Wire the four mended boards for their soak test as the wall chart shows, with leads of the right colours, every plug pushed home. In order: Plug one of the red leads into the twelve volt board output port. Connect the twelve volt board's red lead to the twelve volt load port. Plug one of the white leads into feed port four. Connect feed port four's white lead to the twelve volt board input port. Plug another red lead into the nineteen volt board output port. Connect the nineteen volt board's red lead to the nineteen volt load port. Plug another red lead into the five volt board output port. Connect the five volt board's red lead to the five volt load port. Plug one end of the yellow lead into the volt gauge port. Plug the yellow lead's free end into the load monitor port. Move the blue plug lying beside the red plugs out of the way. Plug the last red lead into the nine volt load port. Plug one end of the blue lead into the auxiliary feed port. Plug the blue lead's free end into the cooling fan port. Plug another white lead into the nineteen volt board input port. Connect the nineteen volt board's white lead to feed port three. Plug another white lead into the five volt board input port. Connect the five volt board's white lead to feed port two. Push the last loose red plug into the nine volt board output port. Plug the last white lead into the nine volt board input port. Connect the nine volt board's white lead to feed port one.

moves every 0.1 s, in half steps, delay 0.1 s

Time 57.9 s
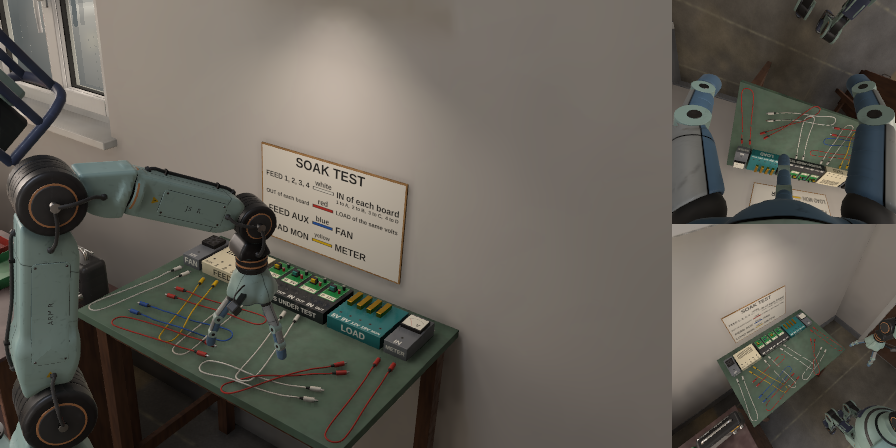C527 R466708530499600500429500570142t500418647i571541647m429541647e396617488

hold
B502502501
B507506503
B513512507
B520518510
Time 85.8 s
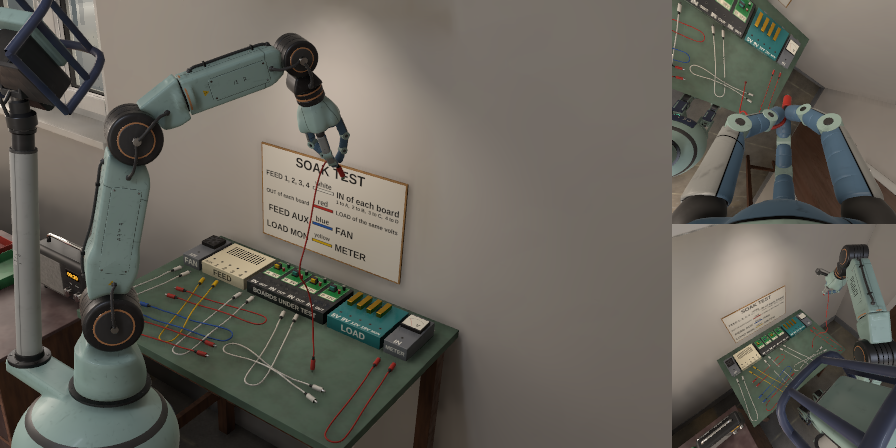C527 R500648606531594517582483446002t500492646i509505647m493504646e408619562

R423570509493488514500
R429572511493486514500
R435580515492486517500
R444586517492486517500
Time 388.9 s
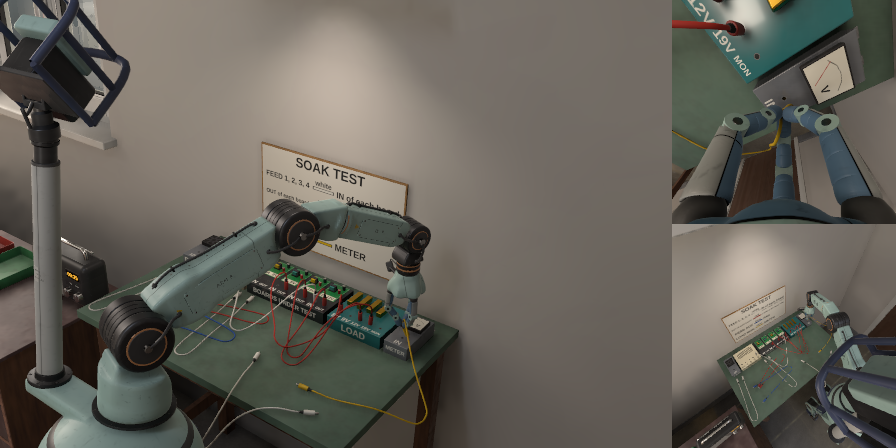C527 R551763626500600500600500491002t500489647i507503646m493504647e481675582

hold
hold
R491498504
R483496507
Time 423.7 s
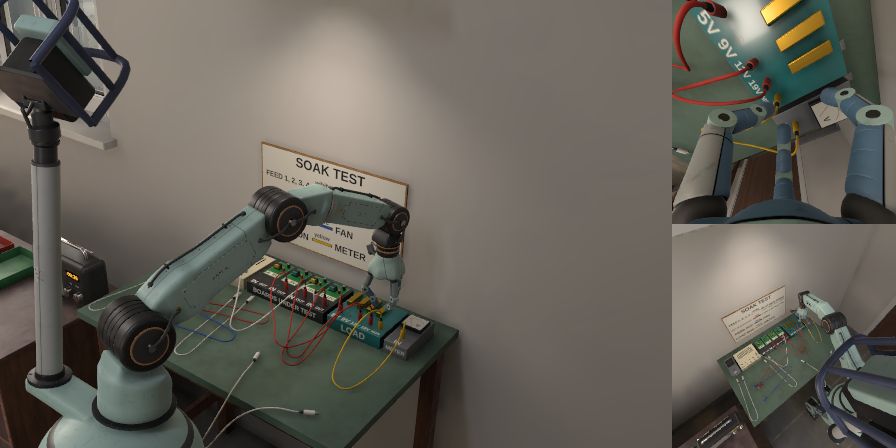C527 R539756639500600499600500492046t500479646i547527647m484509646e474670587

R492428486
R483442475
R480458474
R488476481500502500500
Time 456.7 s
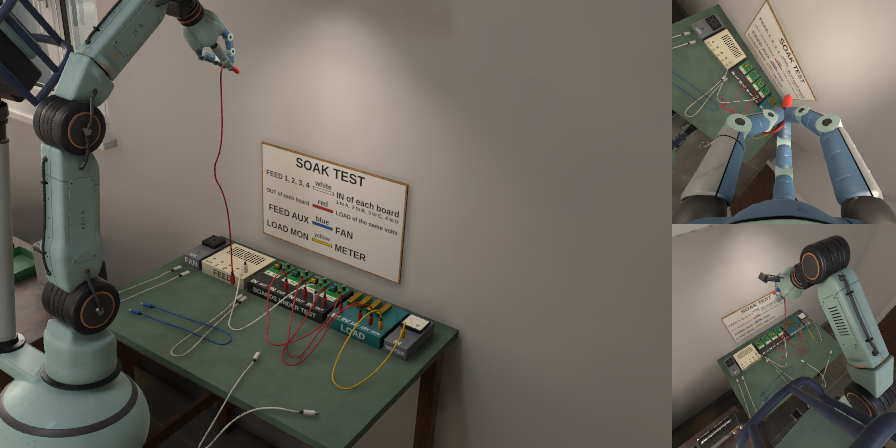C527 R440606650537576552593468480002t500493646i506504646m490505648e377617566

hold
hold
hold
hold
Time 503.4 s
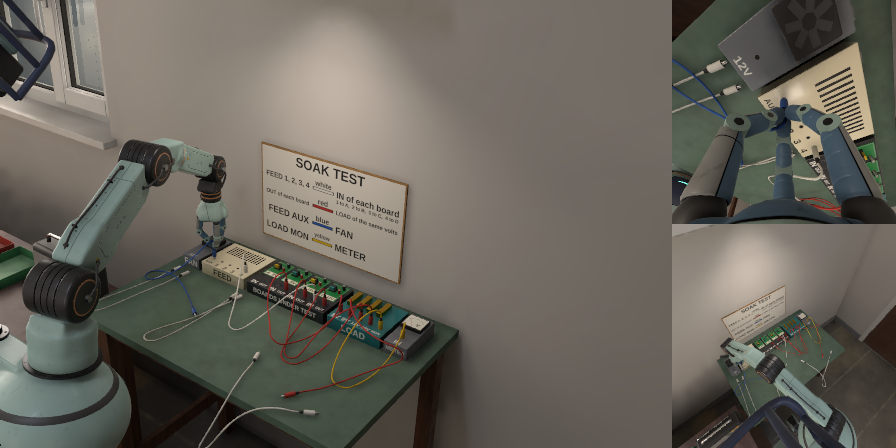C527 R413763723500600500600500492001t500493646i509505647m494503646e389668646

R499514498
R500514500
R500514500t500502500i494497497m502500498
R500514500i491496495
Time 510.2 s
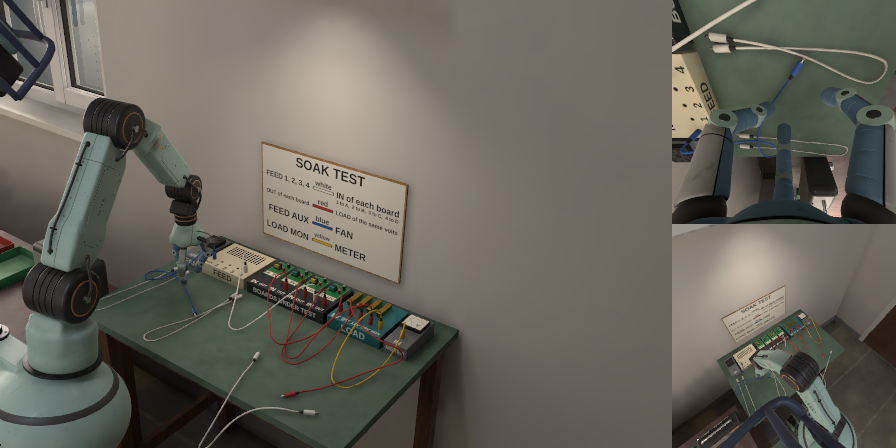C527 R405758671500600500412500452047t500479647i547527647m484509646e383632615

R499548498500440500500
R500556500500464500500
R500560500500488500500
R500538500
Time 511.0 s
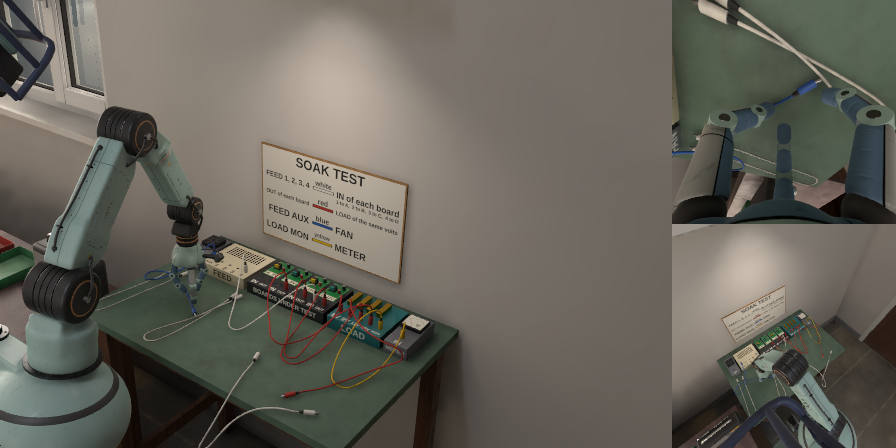C527 R405773671500600500434499425047t500479647i547527647m484509646e387640624

R505538491504490500500
R504538494503492501500
R501526497
R500516500
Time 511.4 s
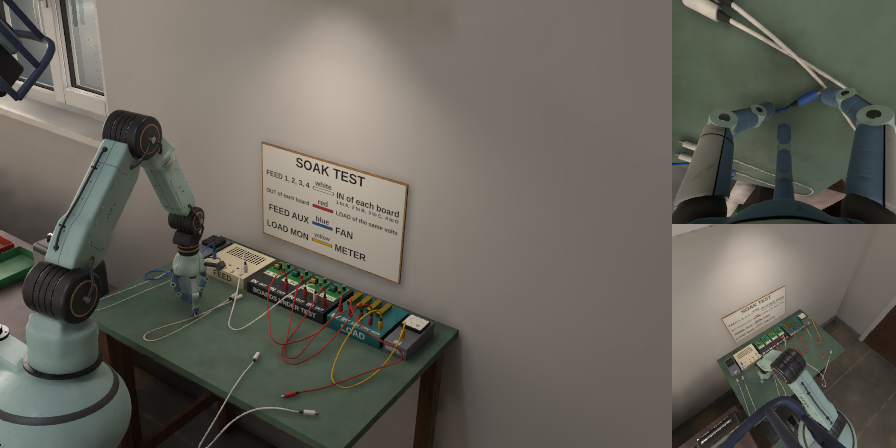C527 R405779670499600501438500422047t500479647i547527647m484509646e389643626

R499510498
R501508497
R503508497
R501506497
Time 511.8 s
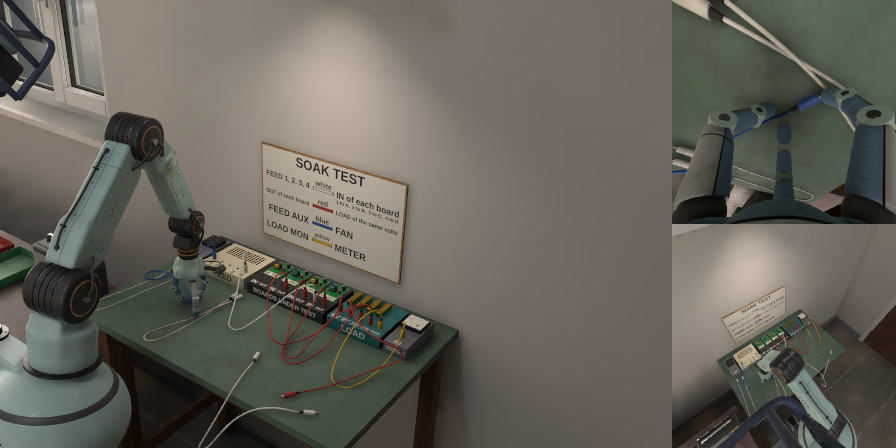C527 R406782670499600501438500422047t500479647i547527647m484509646e389644628

hold
Ri499499500
hold
Rt500509500i498499500m506496500
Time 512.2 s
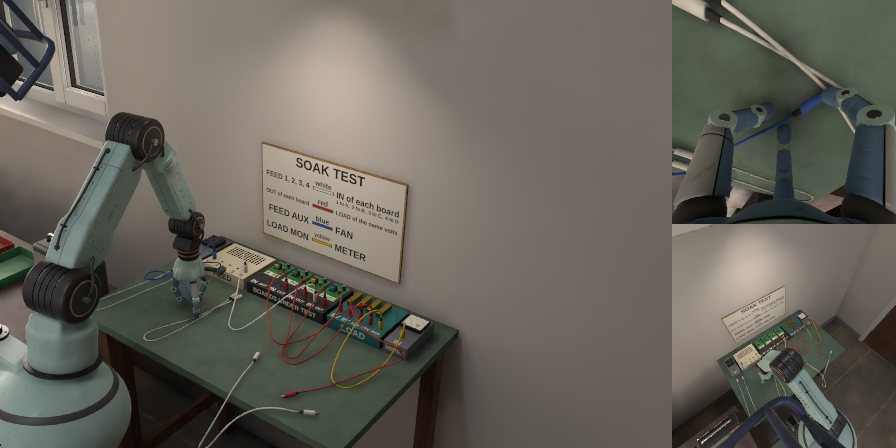C527 R406782669499600501438500422047t500479647i547527646m484509646e390645628

Rt500510500
Rt500512499i498500501m507496500
Rt500508499m507496499
hold
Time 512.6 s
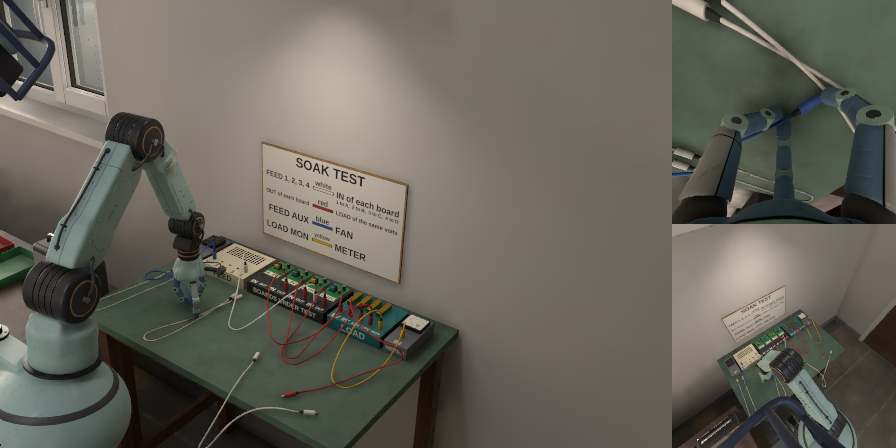C527 R406782669499600501438500422034t500491646i547527647m490506647e390645628

hold
Ri499500500
Ri499500499
hold
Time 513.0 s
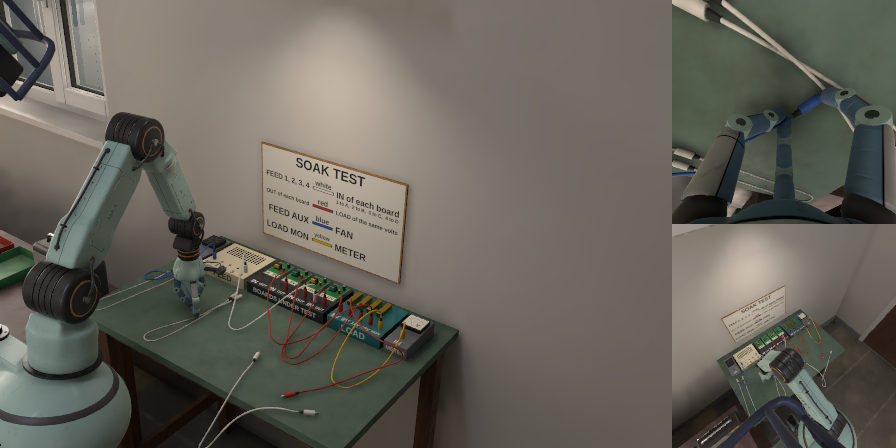C527 R406782669499600501438500422031t500493646i547527647m493504647e390645628

Ri500500499
Ri501500499
hold
Ri501500500
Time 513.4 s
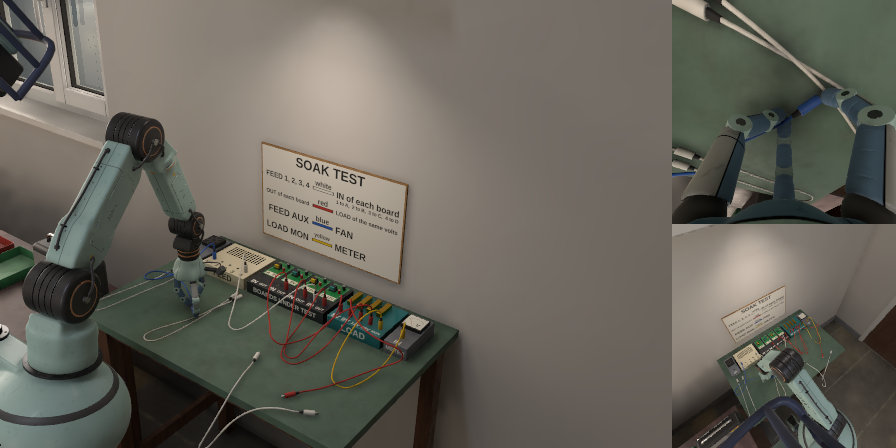C527 R406782669499600501438500422030t500493646i547527646m493504646e390645628

Rt500491500m493504500
Rt500491499i500500501
Rt500489500m493504500
Rt500492501m495503501
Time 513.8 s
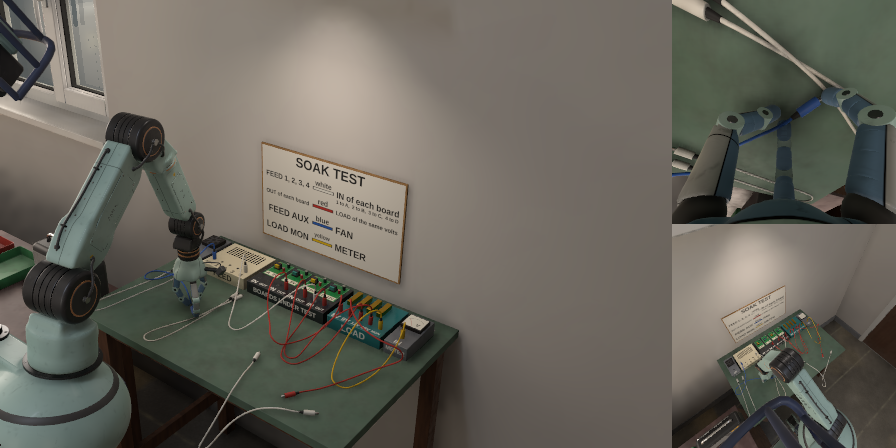C527 R406782669499600501438500422040t500486646i547527646m488507646e390645628

Rt500495501
Rm498501500
hold
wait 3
R501482502499500498500
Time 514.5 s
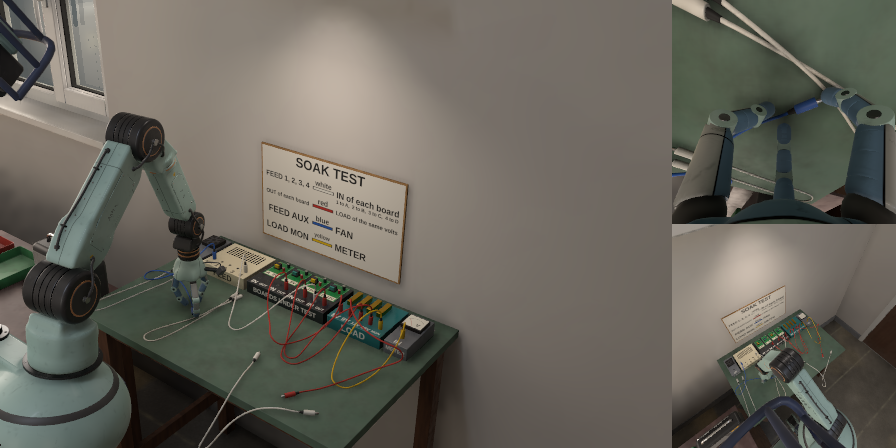C527 R406782669499600501438500422047t500479647i547527647m484509647e390645628

R499464503
R499456503
R499462503
R499478503
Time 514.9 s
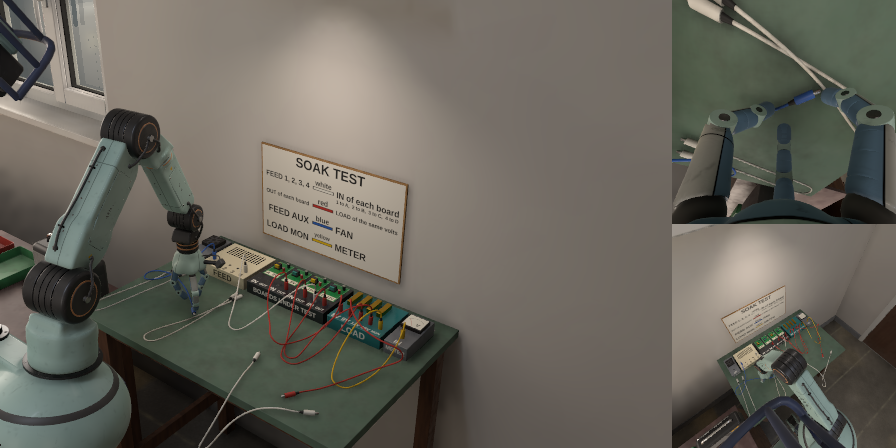C527 R405776670500600501438501422047t500479647i547527647m484509647e388641624

hold
hold
hold
R501512502498506501500
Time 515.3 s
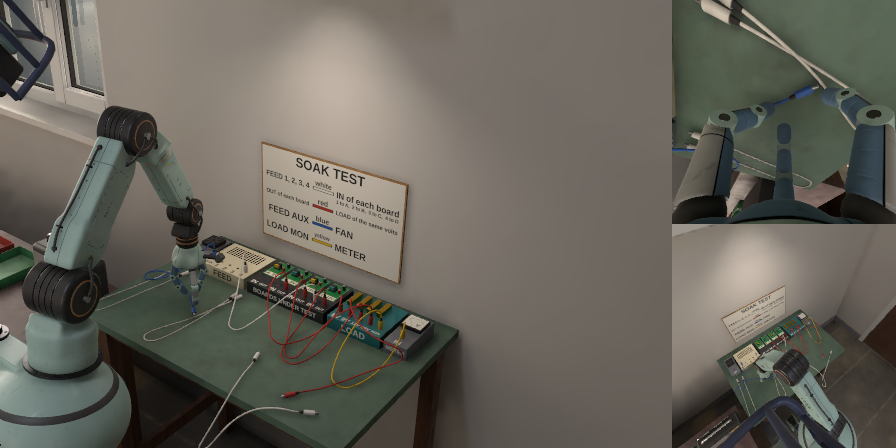C527 R405773670500600501438501422047t500479647i547527647m484509647e387639623

R500526504500512500500
R500530504501510502500
R500528500
R500516500
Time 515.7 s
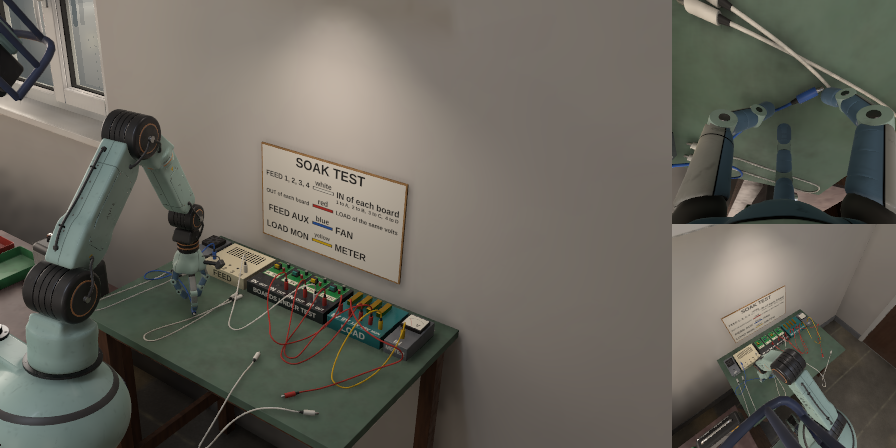C527 R405778671499600500433500426047t500479647i547527647m484509647e388642626

hold
R500500500
hold
hold
R500502500502500499500
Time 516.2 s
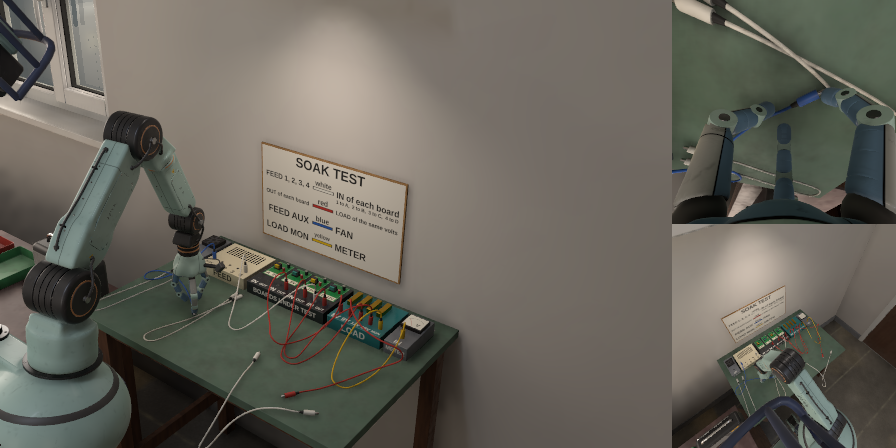C527 R405780671499600501433500426047t500479647i547527647m484509647e389643627

R501504502502502499500
R501506502
R500506500
R499506498
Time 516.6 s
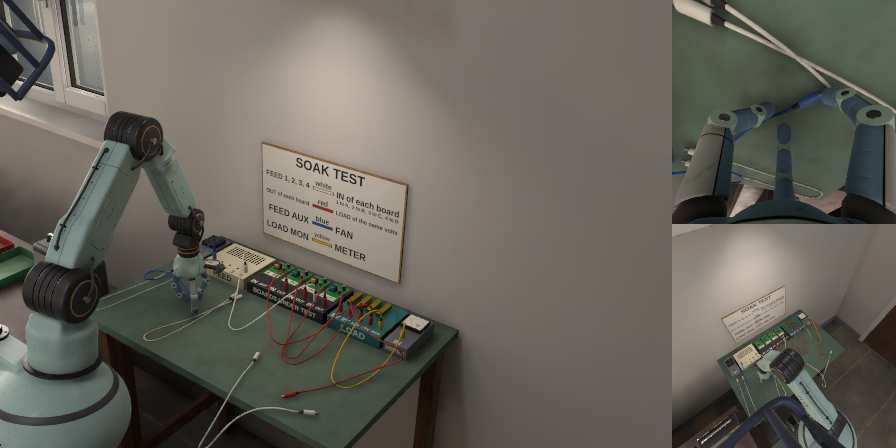C527 R405781671500600501432501426047t500479647i547527647m484509647e389644627

R501508497
R501510497
R501510497
R501506497
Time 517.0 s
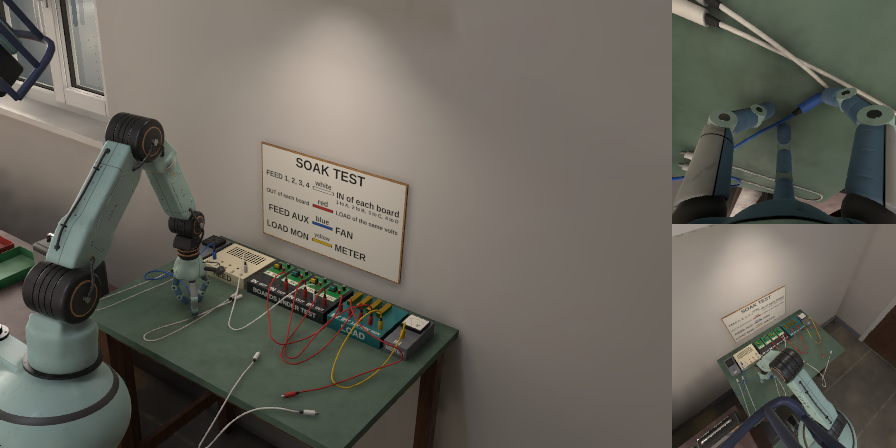C527 R406782670500600501432501426047t500479647i548528646m484509647e390645628

Ri498499500
Ri498499501
Ri498498501
Ri499499500
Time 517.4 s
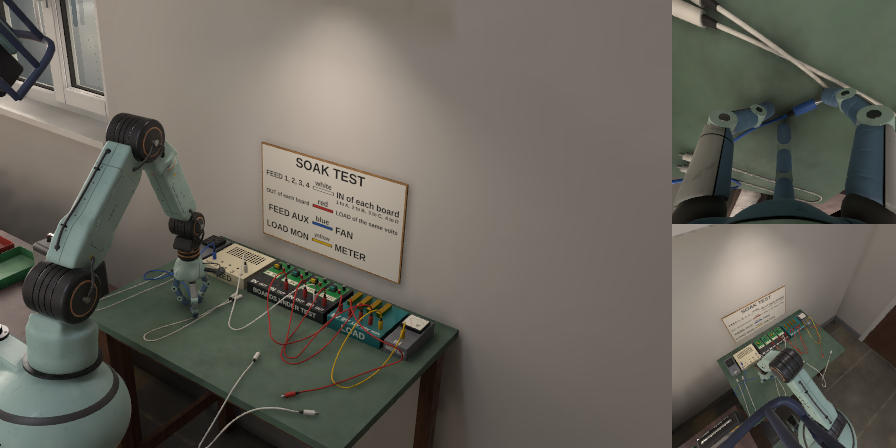C527 R406783670500600501432501426047t500479647i547527647m484509647e390645628

Rt500509500m506496501
Rt500510500i500500499m507496500
Rt500512499m508495499
Rt500508499m507496498
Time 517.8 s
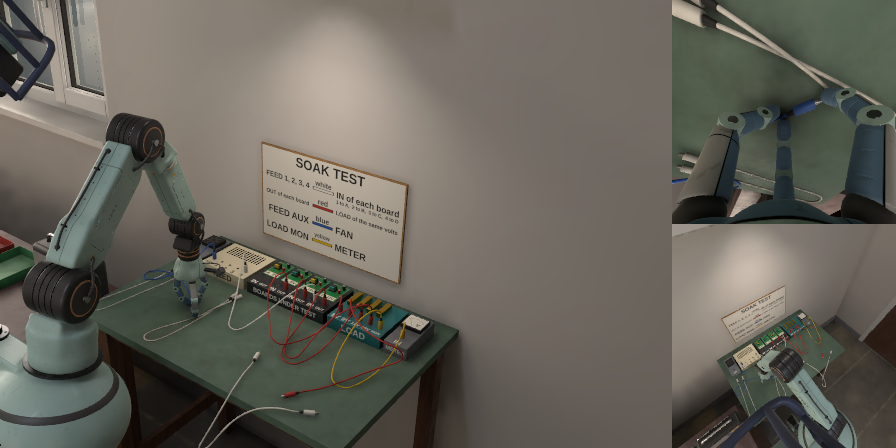C527 R406783670500600501432501426037t500488647i547527646m489506647e390645628

Ri500500501
hold
hold
hold
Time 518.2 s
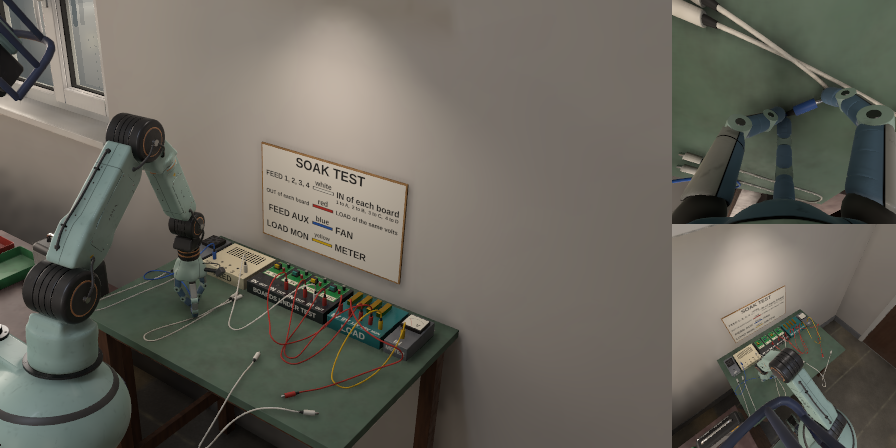C527 R406782670500600501432501426032t500493647i547527647m492505647e390645628

hold
hold
Rt500491499m493504500
hold
Rt500489500m493504500
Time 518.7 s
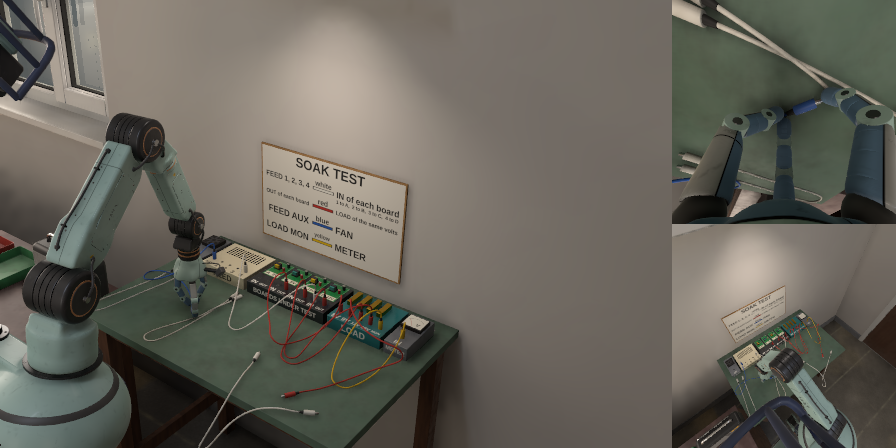C527 R406782670500600501432501426036t500488646i547527647m490506646e390645628

Rt500493501m495502500
hold
hold
hold
hold
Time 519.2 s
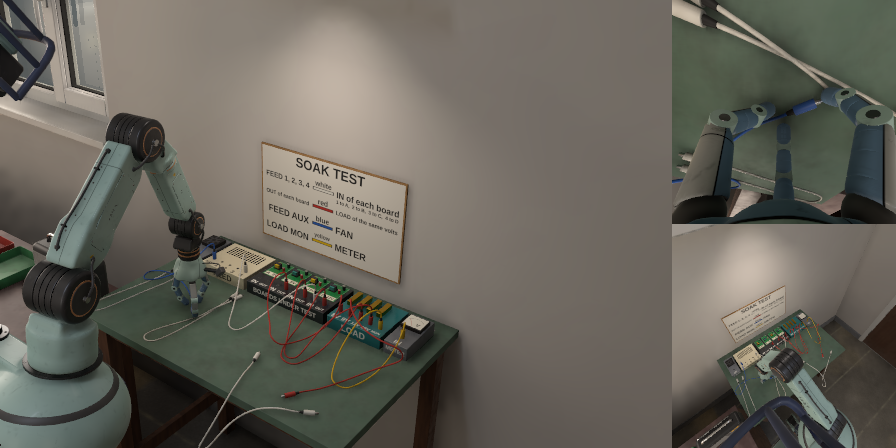C527 R406782670500600501432501426047t500479647i547527647m483509646e390645628

hold
R499482503499506498500
R499462507499510498500
R497456508500508500500
R497462508500504500500
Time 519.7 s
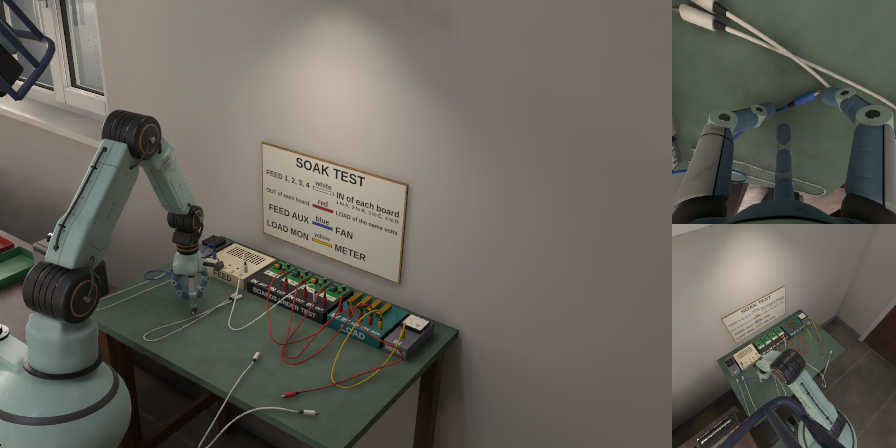C527 R405777671501600501429501430047t500479647i547527647m483509646e388643626

R500476504
R501492502
hold
hold
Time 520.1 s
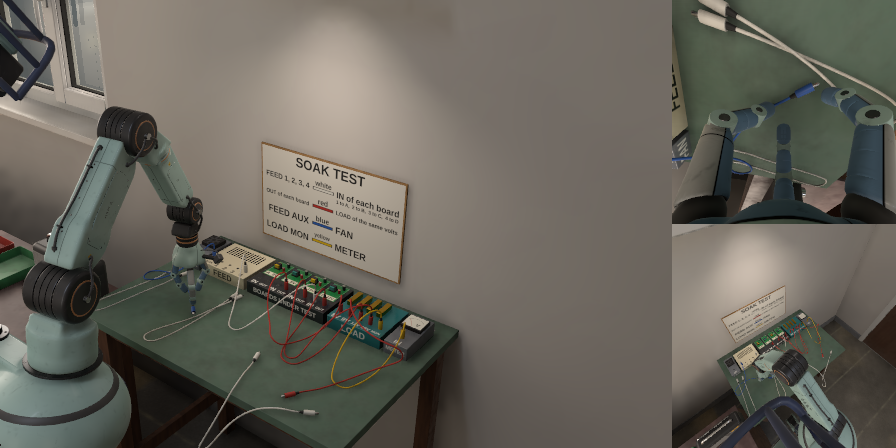C527 R405773672501600501428501430047t500479647i547527647m483509646e387640624

R501518502501502502500
R502534504501504502500
R503536501
R500524500
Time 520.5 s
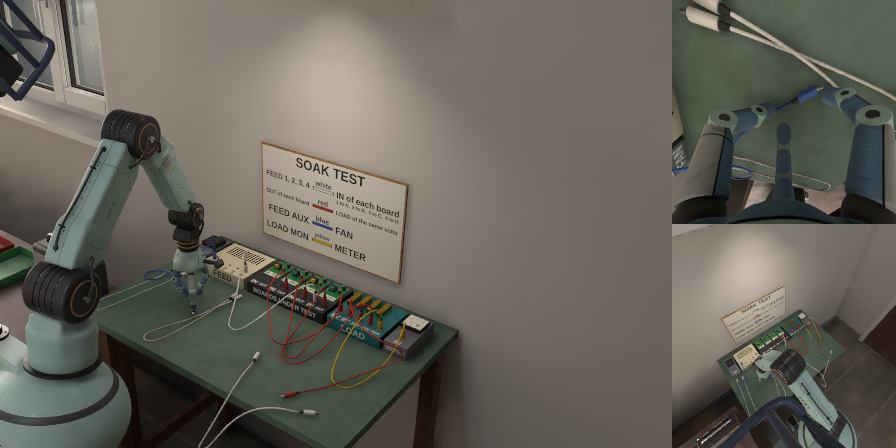C527 R405778672500600501427500432047t500479647i547527647m483509646e388642626

R499516498
R501510497
R501508497
R501508497
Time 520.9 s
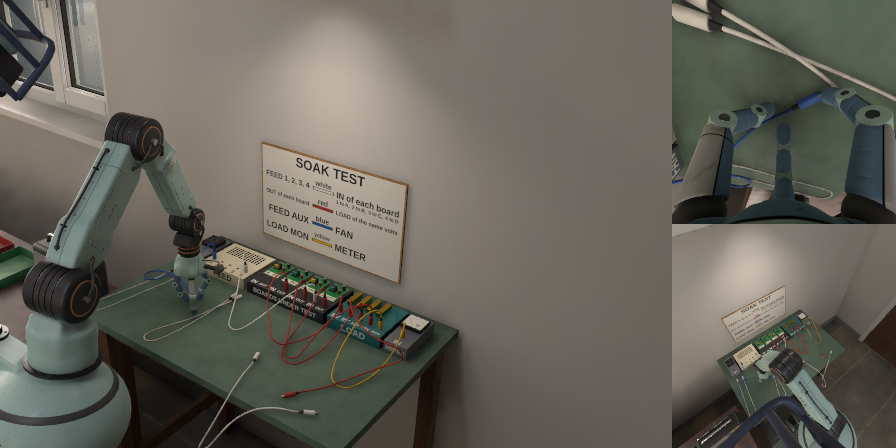C527 R406781672500600501427501432047t500479647i547527647m483509646e389645628

R501506497i500500499
Ri499500499
Ri498499499
hold
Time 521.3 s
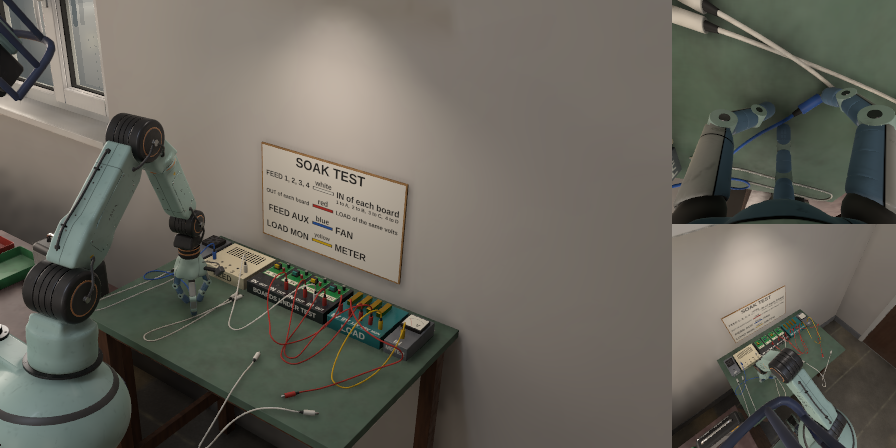C527 R406782672500600501427500432047t500479647i547527646m483509646e389645629

Ri499499500
Rt500509501i499499501m507497501
Rt500510501i500500502
Rt500512499m508496500
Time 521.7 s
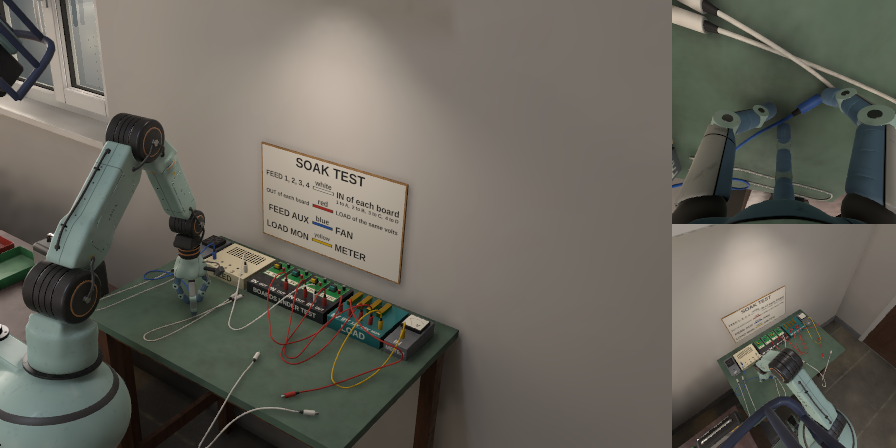C527 R406782671500600501427500432042t500484648i547527646m486508647e389645629

Rt500508498i499500502m507496498
hold
Ri498499500
Ri497498498
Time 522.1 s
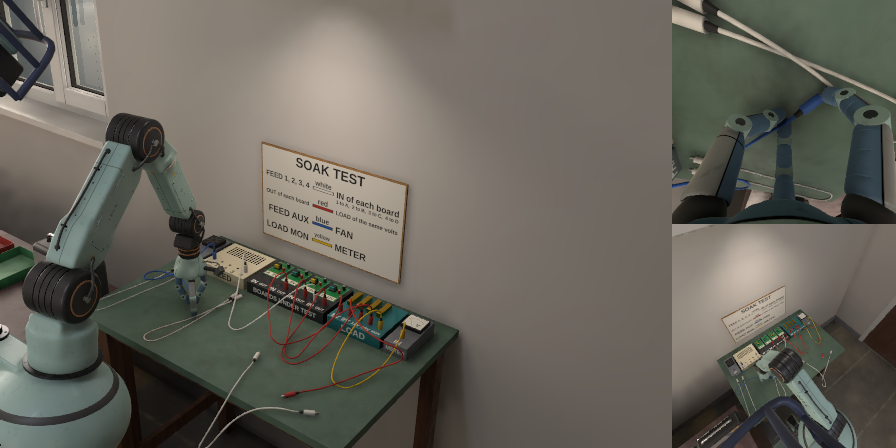C527 R406782671500600501427500432032t500493646i548528648m493505646e389645629

Ri499499498
Ri501500497
Ri501501499
Ri501501500
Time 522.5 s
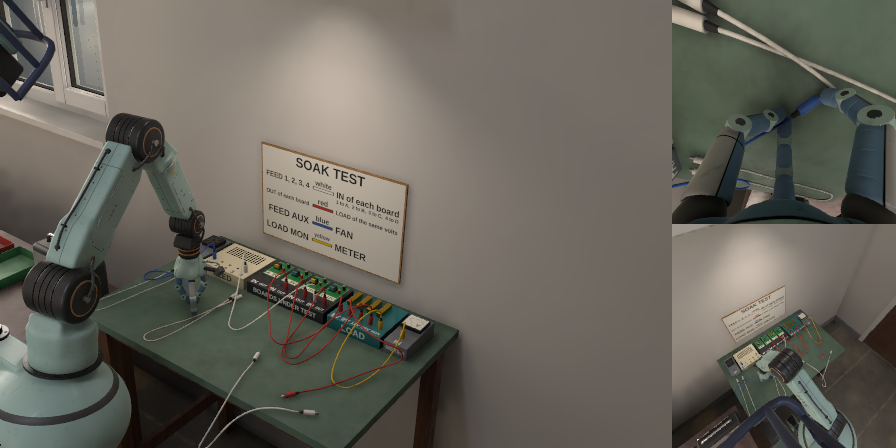C527 R406782672500600501427501432030t500493646i546526645m493505646e389645629

hold
Ri500500501
R498500501497500499500
R499498503486500497500
R498498505472500495500
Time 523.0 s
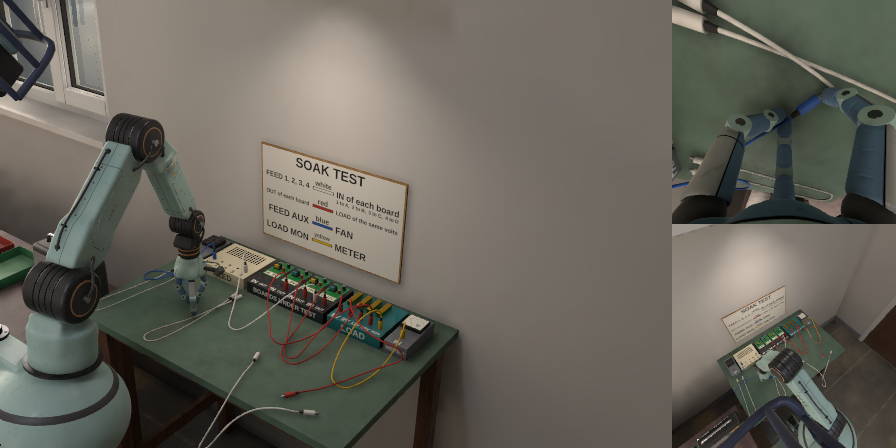C527 R406782672500600500427500432031t500493646i547527646m493505646e389645629

R499498507466500493500
R498498505466500491500
R498496505466500491500
R500496504466500491500
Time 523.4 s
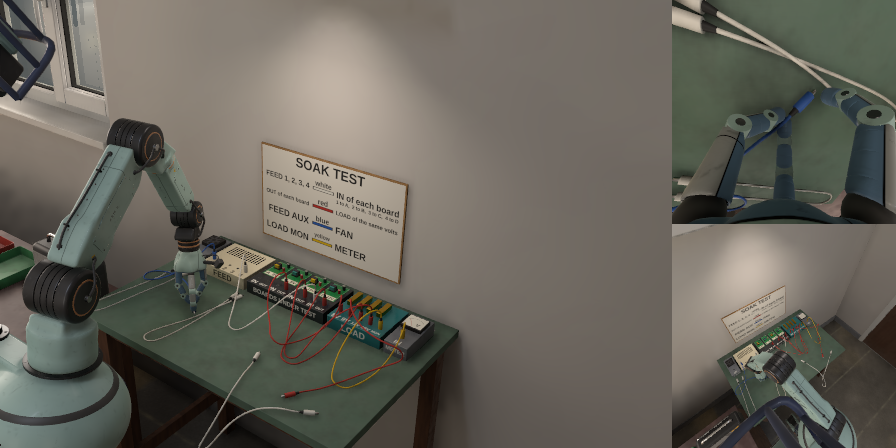C527 R405781672505597477427488433031t500493646i547527646m493505646e387651635

R500498504466500493500
R498500505468500492500
R498500505468500492500
R498500505466500493500
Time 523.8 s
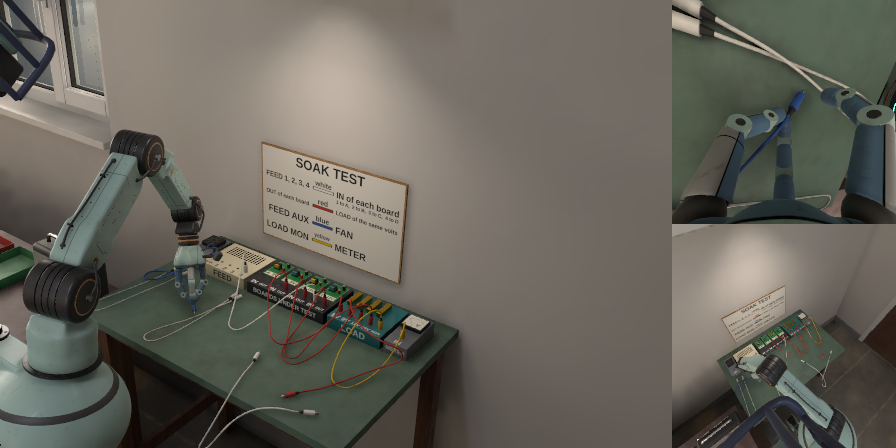C527 R406780672511588454426476438030t500493646i547527646m493505646e385661644

R498502505466500491500
R500504504466500491500
R499504503466500493500
R499504503471500493500
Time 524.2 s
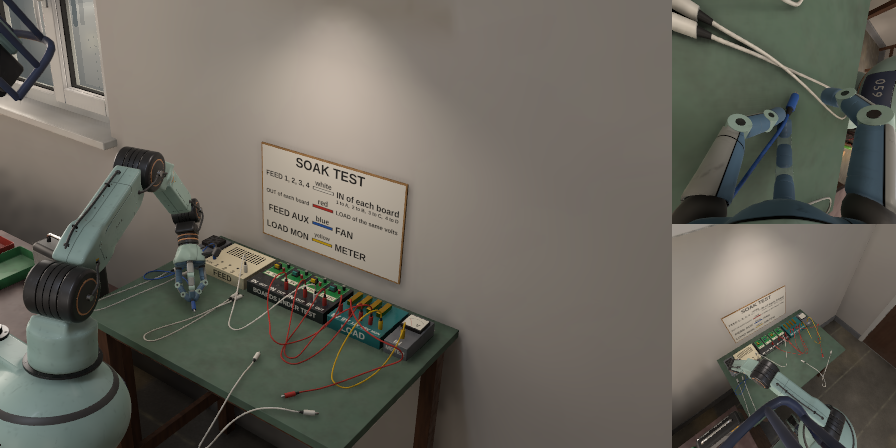C527 R405780673515572433424466445030t500493646i547527646m493504646e383676652

R498504501482500495500
R498502501493500499500
hold
hold
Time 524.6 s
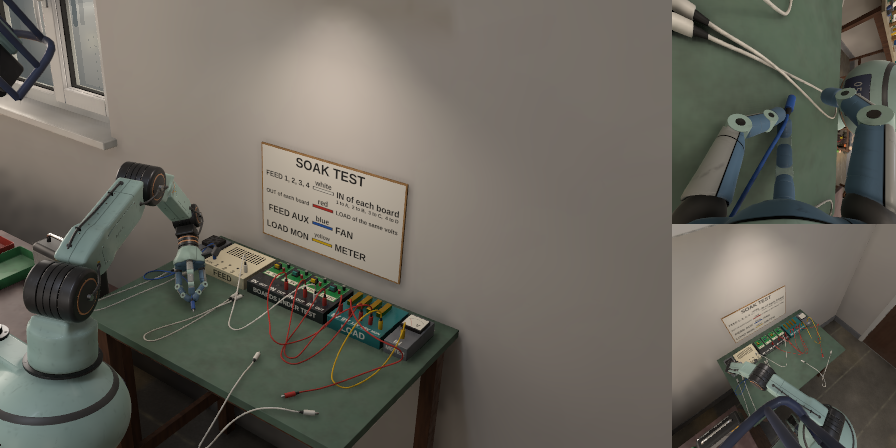C527 R405780673518562423422461451030t500493646i547527646m493505646e382686656

hold
Ri499499500
Ri488493500
Ri494497503
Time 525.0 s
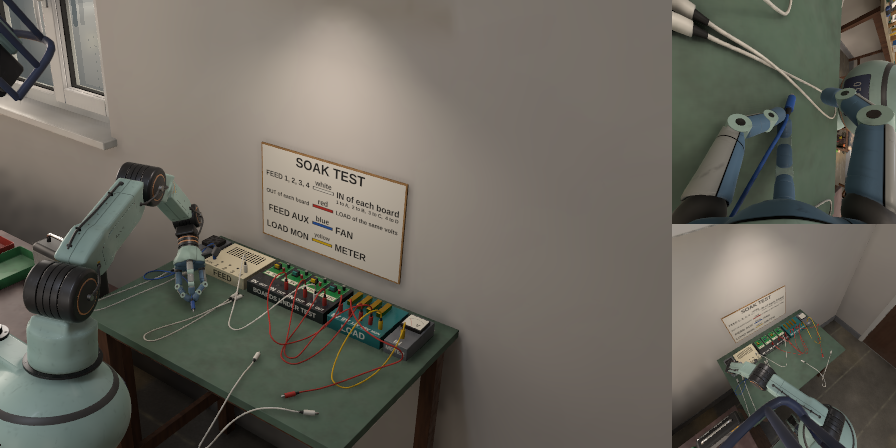C527 R405780673517562423422461451030t500493646i546527646m493505646e382686656

Ri494497503
Ri494496503
Ri493495502
Ri491495501
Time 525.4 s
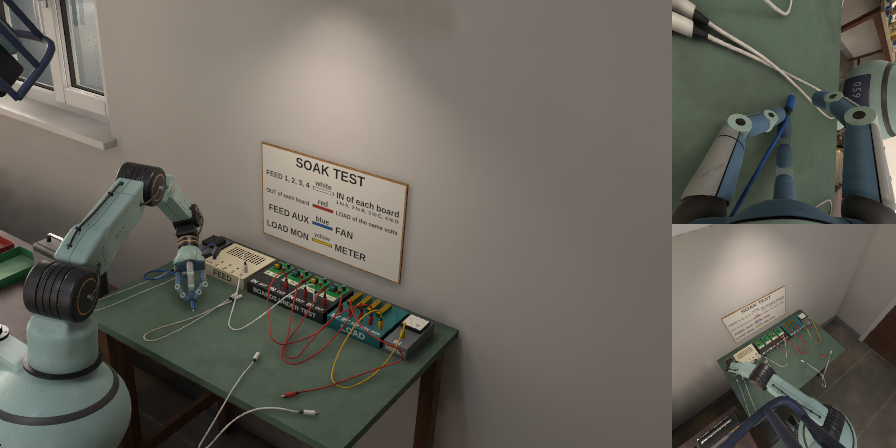C527 R405780673517562423422461451023t500493646i537521650m493505646e382686656

Ri490494500
Ri489494499
Ri489494499
Ri490494498
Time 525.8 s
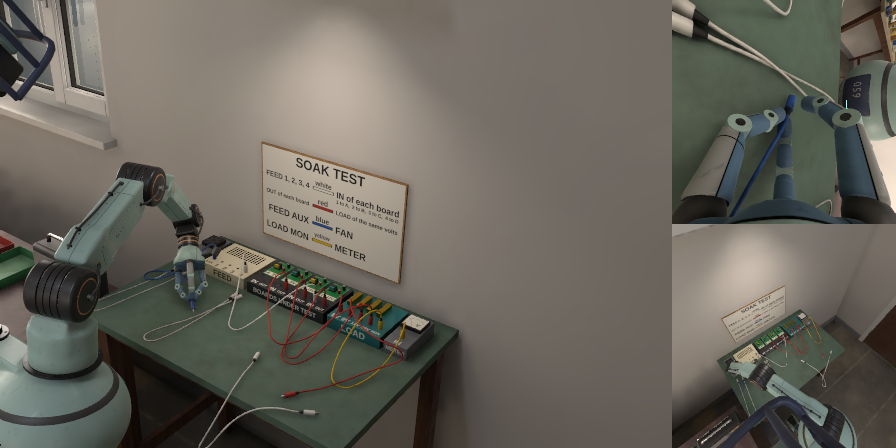C527 R405780673517562423422461451014t500493646i525515650m493505646e382686656

Ri490494498
Ri490494498
Ri490494497
Ri490495497
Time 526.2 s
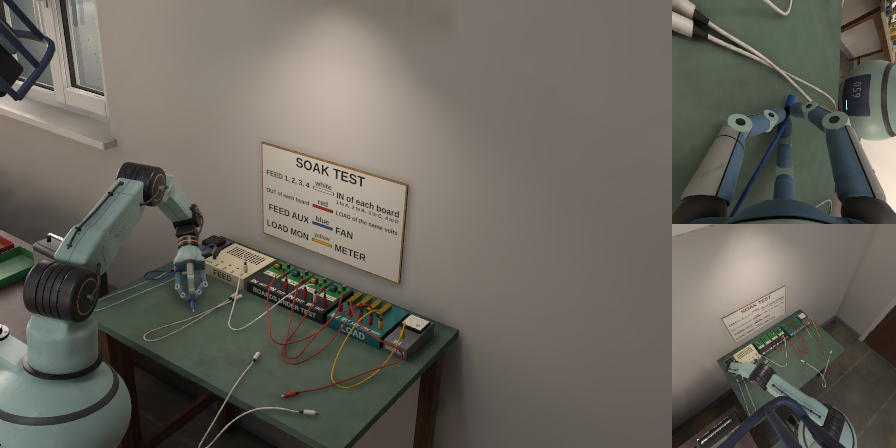C527 R405780673517562423422461451004t500493646i513508648m493505646e382686656

R502498499i491495497
R502496499i490494496m502498499
R501490497t500502498i489494495m504498498
R502468490505504502500t500504497i487493493m506498497
